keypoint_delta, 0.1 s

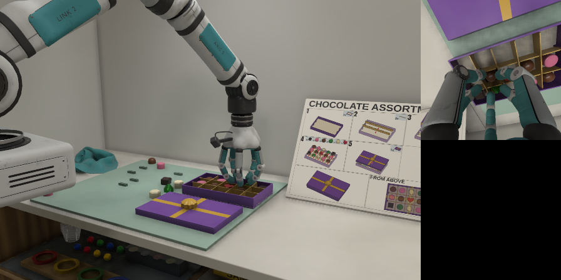R 82 339 1050, 0 100 0, 21 0 98, 38, tips 0 -28 146, 26 -8 146, 16 22 146, -16 22 147, -25 -8 146. Base. Camera 401, 0 21 98, 100 1 0

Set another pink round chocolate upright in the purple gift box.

R500499500497499487503500511t500495501i506498500m504504501r496505500l495499501 B500500500
